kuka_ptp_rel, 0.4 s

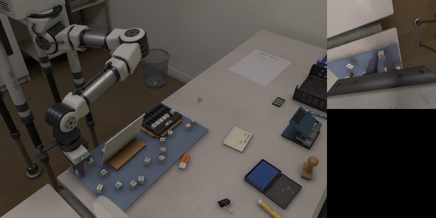R joints -20 97 97 109 -94 -81 11, 633 -265 786, 0 0 -100, -99 16 0, 21. Torso joints 542. Camera 1153 -535 1494, -44 62 -65, 81 58 1

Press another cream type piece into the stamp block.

GRIP(0.0)
